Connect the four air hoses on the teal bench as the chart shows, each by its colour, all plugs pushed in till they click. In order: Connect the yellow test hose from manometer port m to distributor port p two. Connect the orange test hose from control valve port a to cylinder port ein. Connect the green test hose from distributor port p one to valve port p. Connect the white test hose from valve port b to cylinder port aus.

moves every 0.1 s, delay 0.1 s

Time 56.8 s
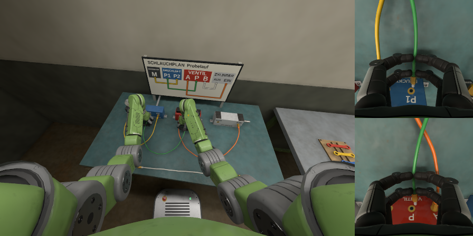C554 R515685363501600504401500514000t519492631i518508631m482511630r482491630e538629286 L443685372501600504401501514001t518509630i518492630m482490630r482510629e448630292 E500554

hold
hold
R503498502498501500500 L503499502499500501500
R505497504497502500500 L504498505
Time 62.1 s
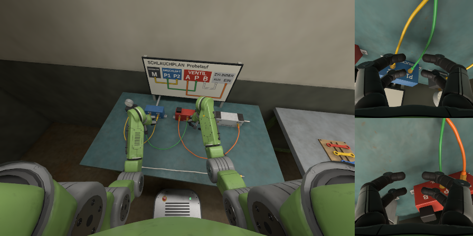C554 R537674360498599513412492547030t519477631i518523631m482523630r482477631e547633278 L450674365499589546404513474030t519523631i518477631m482477631r482523631e452643263 E500554

R523498488503511500500 L505499482511487492500
R524498488503511501500 L505499481510487491500
R525499487503512501500 L505499481509487491500
R525500486502513501500 L506500481507487490500
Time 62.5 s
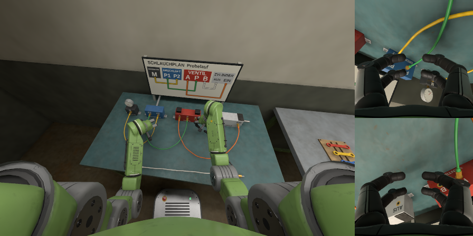C554 R548673356500598518422488561030t519477631i518523631m482523630r482477631e550636271 L452673358499581559414529459030t519523631i518477631m482477631r482523631e452645247 E500554

R526499487501513501500 L506500480505487489500
R527499487501513500500 L506500480503486488500
R528500486500513500500 L506500480500486488500
R527500486499513501500 L505500480497486488500
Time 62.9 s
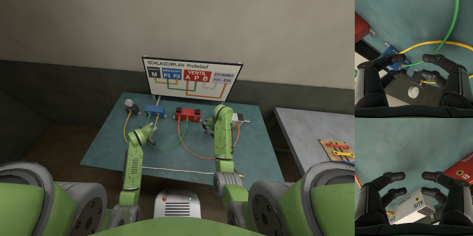C554 R560673350502598519436486576030t519477631i518523631m482523630r482477631e552637265 L455674350500578563431545444030t519523631i518477631m482477631r482523631e452645236 E500554

R526499487499513501500 L505500480495487488500
R526500488498513501500 L506500481493487490500
R525500488497513501500 L505500483491487491500
R523500489497512501500 L505500484490487491500
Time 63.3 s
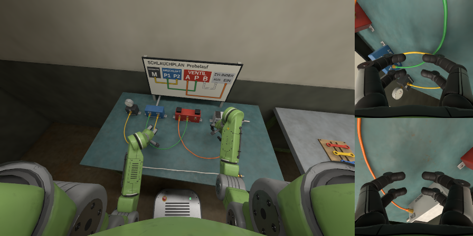C554 R571673345503599516453487587030t519477631i518523631m482523630r482477631e554637264 L457674342501584555452548427030t519523631i518477631m482477631r482523631e451645234 E500554

R522501489497511501500 L505500484489488492500
R521501489497510501500 L505500485487488494500
R521501489497510501500 L504501486486488495500
R520501490496510501500 L504501487486488495500
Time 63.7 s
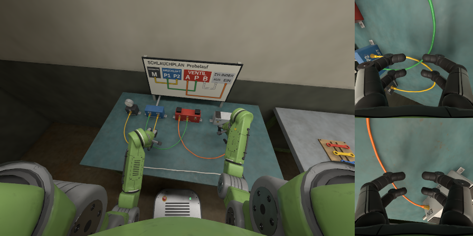C554 R581674340503599511467491594030t519477631i518523631m482523630r482477631e557637264 L459674335501592539472538412030t519523631i518477631m482477631r482523631e451645239 E500554

R519501491496510501500 L504502487486488496500
R519501491496509501500 L504501487486488497500
R519501491496509501500 L504502487486489498500
R518501491497509501500 L504502487486489499500
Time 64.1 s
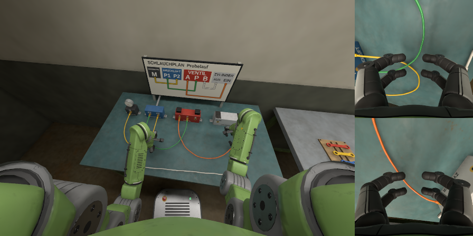C554 R589675336502600505482496598030t519477631i518523631m482523630r482477631e559635266 L461675328501598519490519402030t519523631i518477631m482477631r482523631e452644246 E500554

R516501491497509501500 L503501488486489500500
R514500492497507501500 L503500490488491500500
R511500494497505501500 L502501493491493499500
R506500496 L501501495494496499500
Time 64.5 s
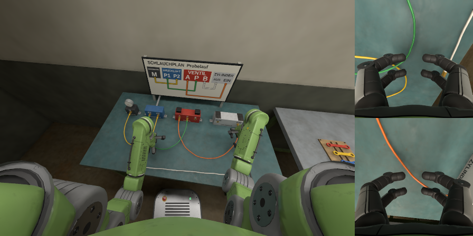C554 R596675333501600500493500600030t519477631i518523631m482523630r482477631e562634267 L462676324500600502505502400030t519523631i518477631m482477631r482523631e453642252 E500554

R501500498500501500500 L500500497498498500500
R499499499
hold
hold
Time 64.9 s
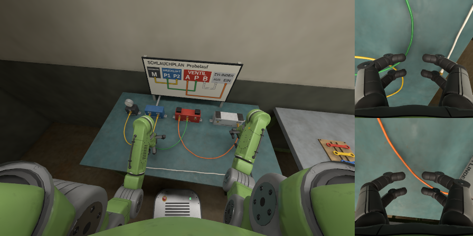C554 R596675333501600500494500600030t519477631i518523631m482523630r482477631e562634267 L462676323499600500506500400030t519523631i518477631m482477631r482523631e453641252 E500554

hold
hold
hold
R499499498
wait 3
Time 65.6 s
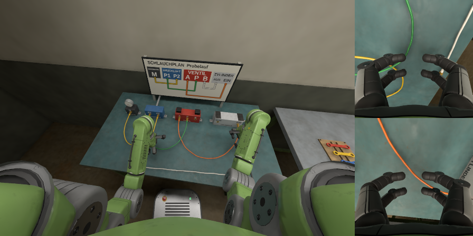C554 R596675333501600500493500600030t519477631i518523631m482523630r482477631e562634267 L462676324499600500506500400030t519523631i518477631m482477631r482523631e453641252 E500554

B497502498
B488508493
B476517486
B465525480
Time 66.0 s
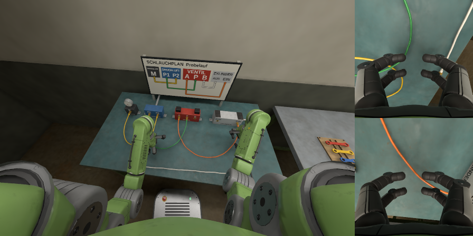C555 R595676331500600499493501600030t519477631i518523631m482523630r482477631e560634263 L461676322499600499506499400030t519523631i518477631m482477631r482523631e451641249 E500554

B457530476
B453533474
B454532474
B460529477
